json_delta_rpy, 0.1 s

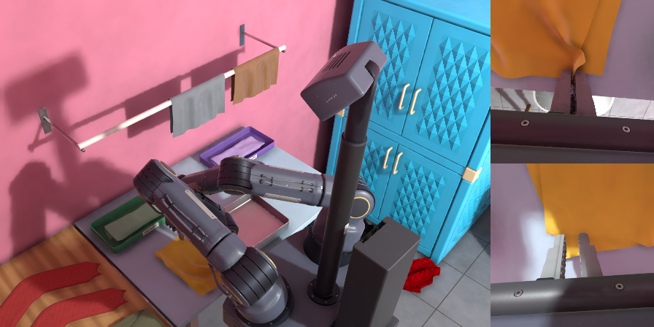R 520 67 45, 0 0 -100, 0 100 0, 14. L 312 59 22, -1 0 -100, 4 -100 0, 3. Base. Camera -445 721 1351, 54 -53 -65, -69 -72 2

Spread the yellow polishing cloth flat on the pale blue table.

{"left": {"position": {"x": 2.1, "y": -1.7, "z": -0.6}, "rotation": {"roll": 0.0, "pitch": 0.0, "yaw": 0.7}, "grip": 0.05}}
